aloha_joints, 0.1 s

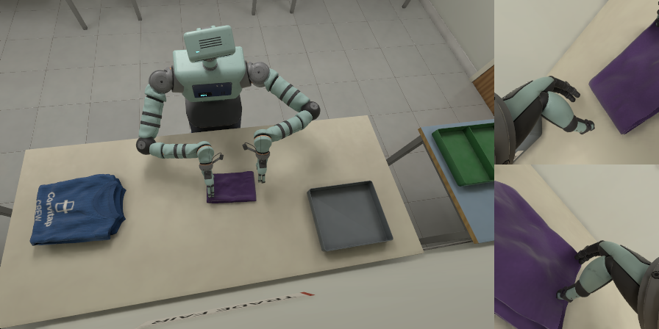R joints 64 36 -57 110 48 -108 110, 567 -62 25, 24 -1 -97, 97 -3 24, 66, tips 13 1 105, 18 79 106, 3 79 106. L joints 76 65 -58 118 80 -95 100, 547 176 88, 0 0 -100, -100 0 0, 51, tips 13 -7 105, 18 -71 106, 3 -72 105. Torso joints 166. Base. Camera 955 -18 1202, -39 12 -92, 15 99 6
[1.322, 1.134, -1.007, 2.067, 1.391, -1.666, 1.751, 0.64, 0.013, -0.007, 0.105, 0.018, -0.071, 0.106, 0.003, -0.072, 0.105, 1.125, 0.634, -0.986, 1.927, 0.830, -1.885, 1.922, 0.82, 0.013, 0.001, 0.105, 0.018, 0.079, 0.106, 0.003, 0.079, 0.106, 0.166, 0.000, 0.000, 0.000]

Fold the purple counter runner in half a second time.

[1.322, 1.134, -1.007, 2.067, 1.391, -1.666, 1.751, 0.64, 0.013, -0.008, 0.105, 0.018, -0.071, 0.106, 0.003, -0.072, 0.105, 1.145, 0.623, -0.956, 1.870, 0.944, -1.882, 1.878, 0.94, 0.013, -0.009, 0.104, 0.018, 0.081, 0.106, 0.003, 0.082, 0.106, 0.166, 0.000, 0.000, 0.000]
